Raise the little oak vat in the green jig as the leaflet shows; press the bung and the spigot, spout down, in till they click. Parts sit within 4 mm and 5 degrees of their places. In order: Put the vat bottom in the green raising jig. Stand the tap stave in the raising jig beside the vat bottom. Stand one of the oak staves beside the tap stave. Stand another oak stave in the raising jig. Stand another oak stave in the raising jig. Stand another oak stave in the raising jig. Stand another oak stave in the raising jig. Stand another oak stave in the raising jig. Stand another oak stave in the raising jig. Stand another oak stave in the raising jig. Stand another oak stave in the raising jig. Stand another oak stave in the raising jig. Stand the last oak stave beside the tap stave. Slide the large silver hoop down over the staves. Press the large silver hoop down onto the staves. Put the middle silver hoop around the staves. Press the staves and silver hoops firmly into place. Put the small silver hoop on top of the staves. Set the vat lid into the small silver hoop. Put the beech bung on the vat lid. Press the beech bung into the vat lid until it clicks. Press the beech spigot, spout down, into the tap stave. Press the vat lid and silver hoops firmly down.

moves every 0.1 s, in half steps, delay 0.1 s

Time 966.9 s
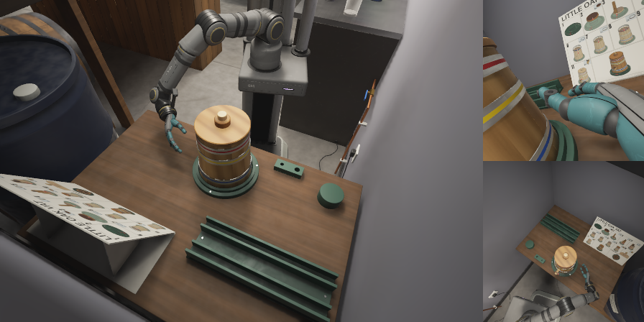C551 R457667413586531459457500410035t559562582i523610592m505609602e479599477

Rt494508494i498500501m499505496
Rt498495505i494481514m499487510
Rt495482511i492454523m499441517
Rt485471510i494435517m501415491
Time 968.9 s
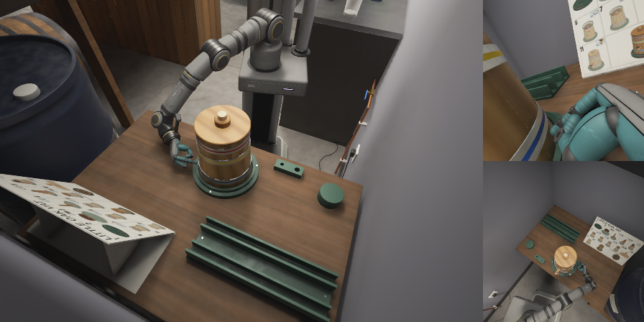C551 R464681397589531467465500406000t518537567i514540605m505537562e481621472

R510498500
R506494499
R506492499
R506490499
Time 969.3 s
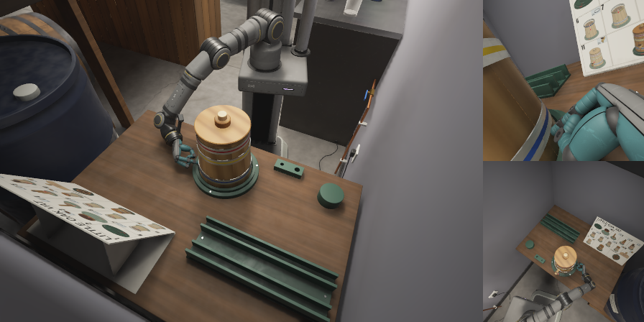C551 R465681398589531467465500406000t518537567i514541605m505537562e481619471

R506488499
R506486499i500498499
R507486497
R507486497i501497499
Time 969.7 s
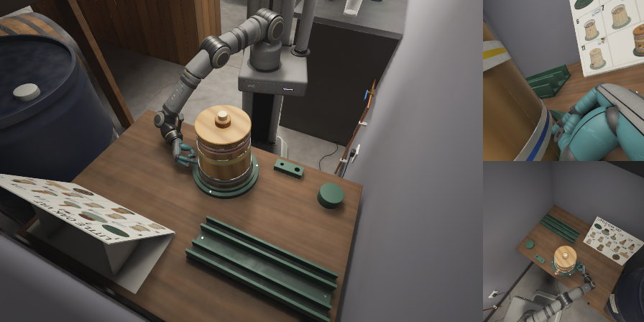C551 R465680398589532467465501406000t518537567i514542605m505537562e481617471

Ri501494498
hold
hold
Ri501496499
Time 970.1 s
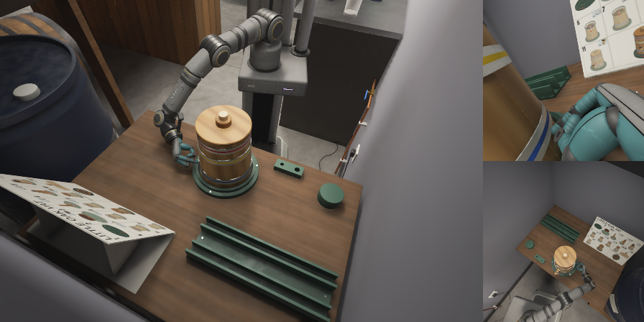C551 R465680397589532467465501406000t518537567i514541605m505537562e481616471

Ri501496499
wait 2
R506492499i501495498
R506490499
hold
R506490499
Ri501496499
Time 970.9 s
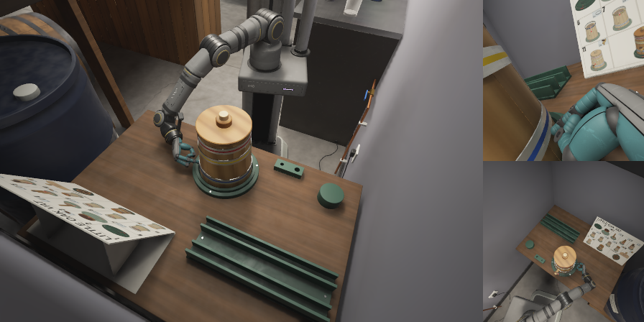C551 R465679397589532467465501406000t518537567i514542605m505537562e482616471

hold
Ri501495498
Ri501494498
hold
R506490499i501493498
hold
R506488499
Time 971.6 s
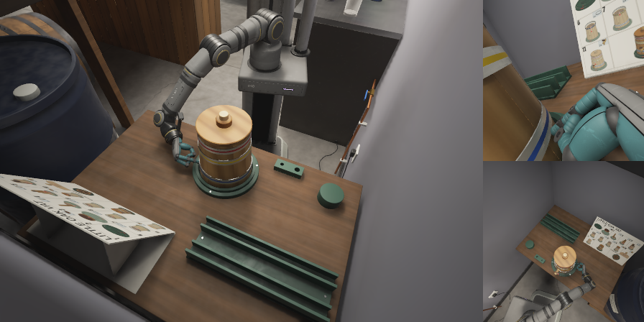C551 R465679397589532467465501406000t518537567i514541605m505537562e482616471

hold
R506488499i501493497
hold
hold
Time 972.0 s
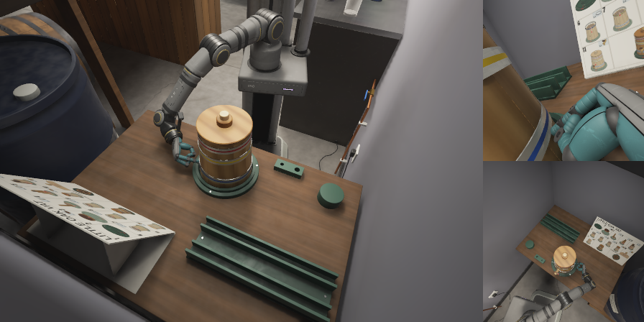C551 R465679397589532467465501407000t518537567i514541605m505537562e482615471

Ri501492497
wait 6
R504490501
Ri502492497
hold
hold
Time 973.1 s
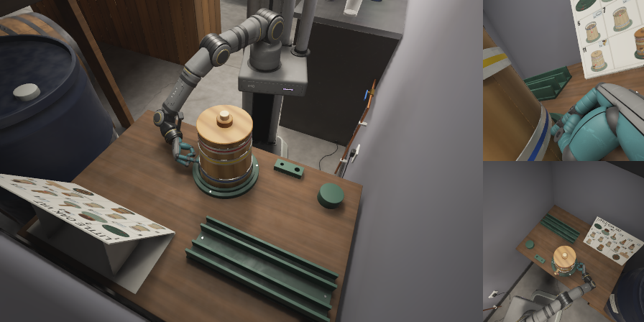C551 R465679397589532467465501406000t518537567i514541605m505537562e482615471

hold
R506490501
hold
hold
R504492501
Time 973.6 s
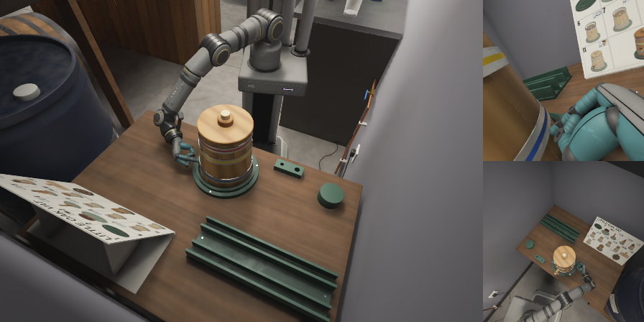C551 R465679397589532467465501407000t518537567i516540605m505537562e482615471

R504494501
R504496501i500493497
hold
R504496501
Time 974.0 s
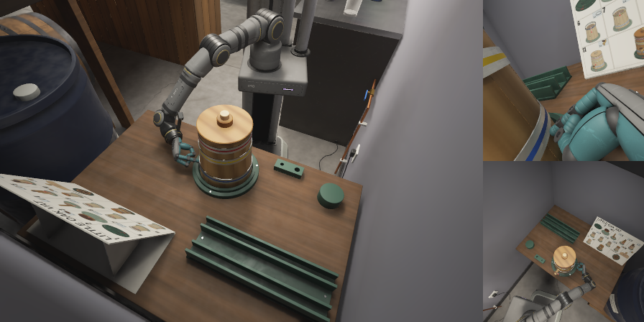C551 R465679397589532467465501406000t518537567i515540604m505537562e482616471

hold
R504496501
R504496501
R502498500
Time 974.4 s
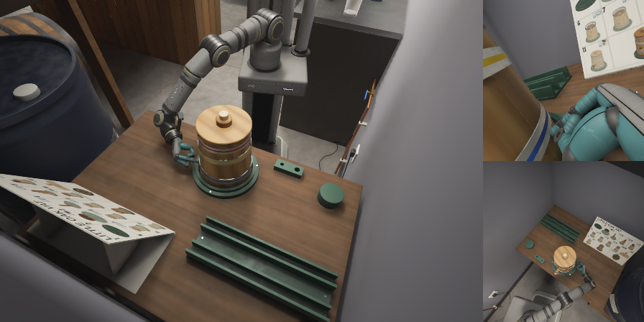C551 R465679397589532467465500406000t518537567i515540604m505537562e482616471

hold
hold
R500498502
R498498502
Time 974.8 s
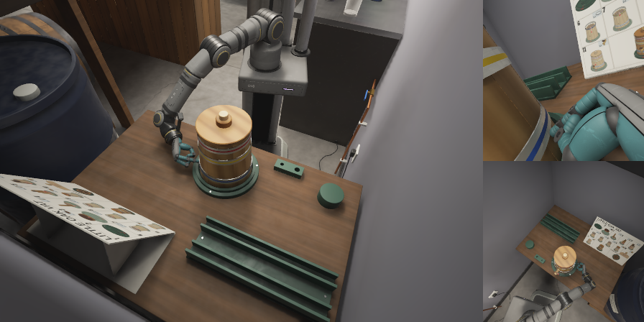C551 R465679397589531467465500406000t518537567i515538604m505537562e481617471

hold
R496498501i500497499
R494498501i500498499
R489498502
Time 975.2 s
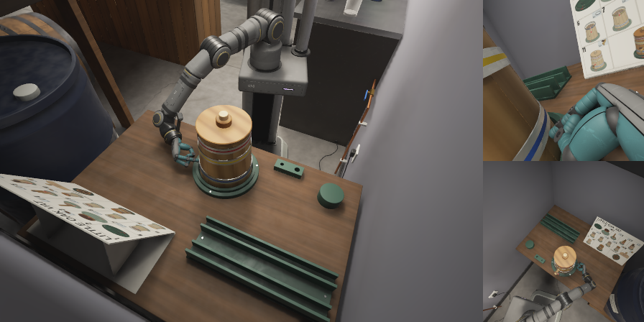C551 R464679397589531467465500406000t518537567i515536603m505537562e481618471

R485498508500502500500i499501500
R484488524500508500500i499504502
R485476544500514500500i499505502
R486464561500520500500
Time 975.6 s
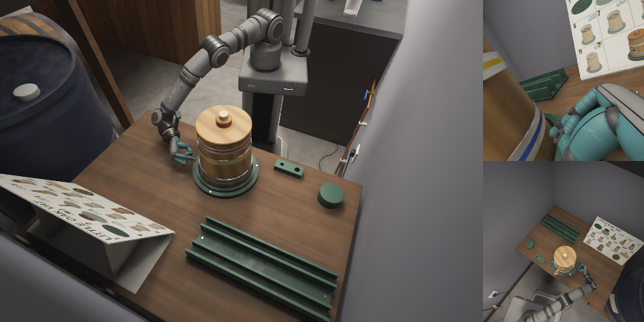C551 R462679400588531465463500407000t518537568i515538604m505537562e481618472

R487460571500522500500i500501500e487404528
R488456573500522500500i500501500e491408533
R488456575500522500500e495416534
R489458571500520500500i500500501
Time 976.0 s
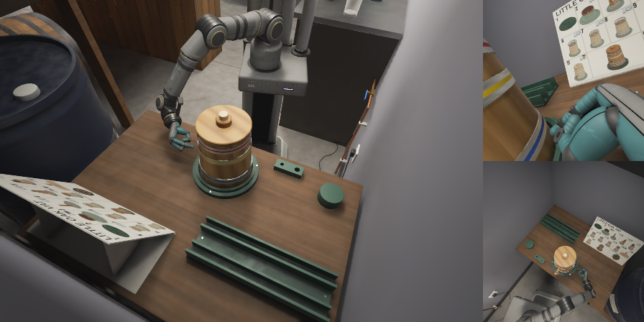C551 R459672411583531453451500413000t518537567i515540604m505537562e479602476

R490462565500520500500i500498500
R491474545i500499500
hold
hold
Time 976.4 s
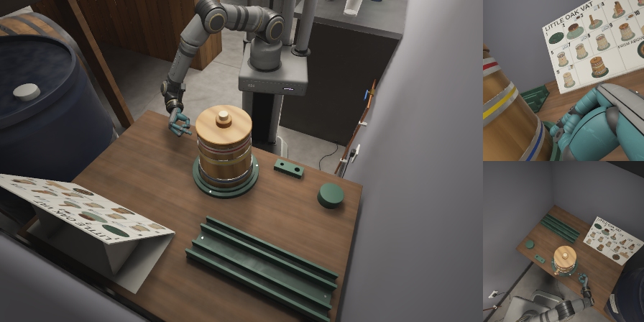C551 R457666420577531445442500419000t518537567i515539604m505537562e479591480

hold
hold
R519508521491512505500
R536516542482526509500
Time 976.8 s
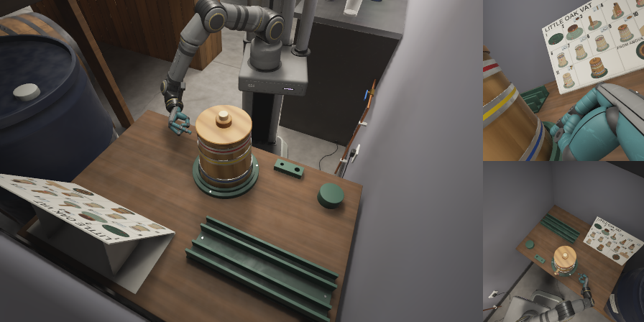C551 R457666421577531445442500419000t518537567i514540605m505537562e479591481

R553522563476538512500
R560526570473542516500
R563528575471544516500
R563530575471544518500
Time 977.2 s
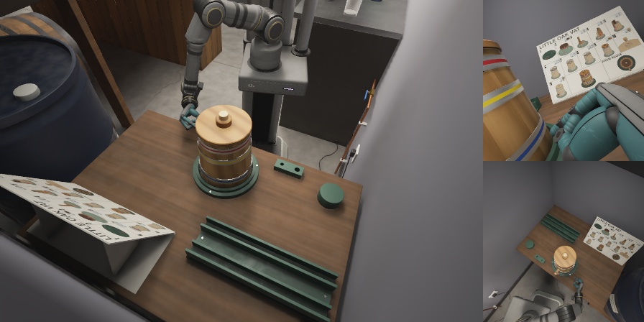C551 R465670430561528426427484434000t518537567i514540605m505537562e478589485

R560526570473542516500
R553524563475538514500e467566531
R538516542482526509500e476554525
Re485532518
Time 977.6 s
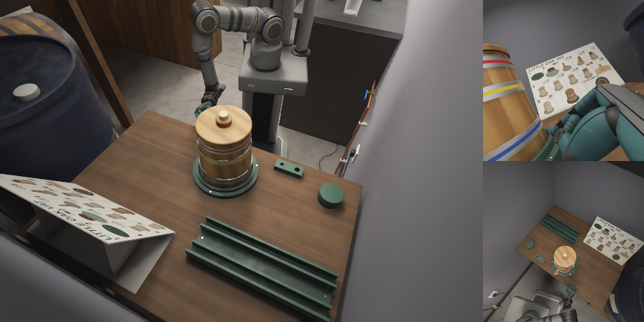C551 R474674441539520410416469456000t518537567i514540605m505537562e472597489

hold
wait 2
Ri500501500
Rt499500507i499508502m500499504
Rt498493525i499524504m500503519
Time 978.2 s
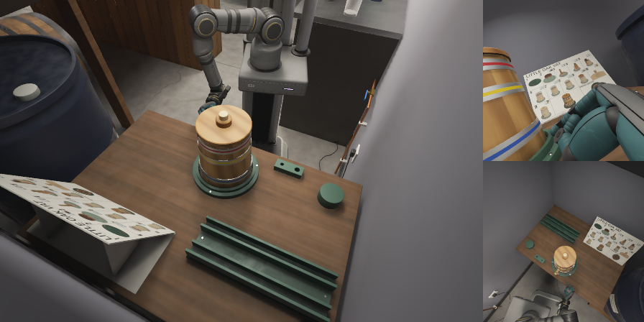C551 R476675443536517408415467460000t518537567i515540604m505537562e471601491

Rt496473536i501540502m499522536
Rt496457529i502537500m498544538
Rt497461514i504529496m498545524
Rt499474500i503517496m501530507
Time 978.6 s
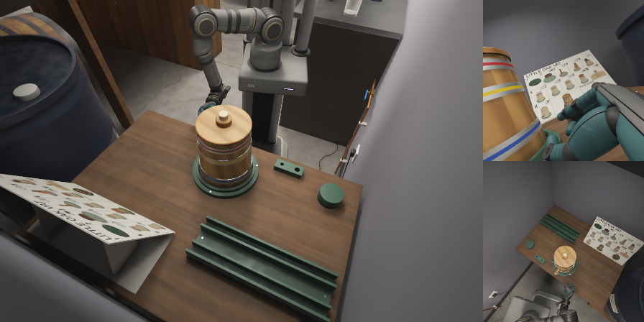C551 R476675443536517408415467460036t514516603i515572608m503555598e471601491

Rm501517500
hold
hold
hold
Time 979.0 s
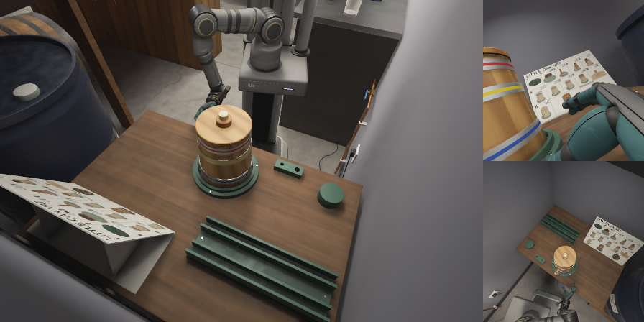C551 R476675443536517408415467460081t513490603i517586605m504589606e471601491

hold
hold
hold
hold
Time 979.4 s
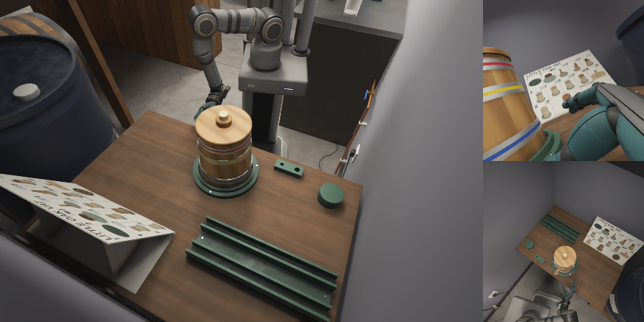C551 R476675443536517408415467460081t513490603i517586605m504590606e471601491

hold
hold
hold
hold
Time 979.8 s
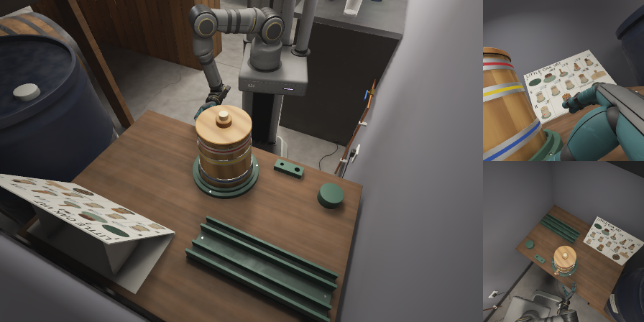C551 R476675443536517408415467460081t513490603i517586605m504590606e471601491

done
